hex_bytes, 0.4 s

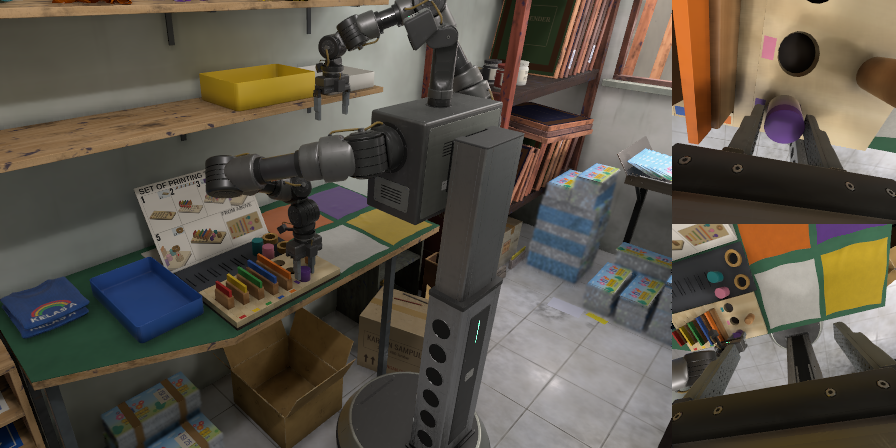R -5 405 1591, 0 100 0, 72 0 69, 110. L -83 841 1305, 0 100 0, 71 0 70, 46. Base. Camera 895, 1 46 89, 100 -2 0

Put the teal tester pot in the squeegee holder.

8008008008008008000008007FF7C280080080086F800800800
